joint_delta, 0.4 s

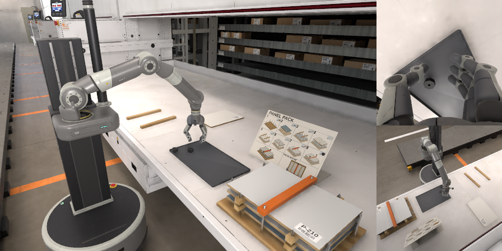R joints -80 65 10 70 -28 54 26, 106 673 615, 0 0 -100, 60 80 0, 50, tips 0 -38 176, 30 36 178, 0 36 178, -30 35 178. Torso joints 624. Base. Camera 1329 -154 1342, -78 49 -39, 54 84 -1

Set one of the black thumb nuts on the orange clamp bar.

R485474450549573462722499t500500500i500500500m500500500r500500500 B500500500
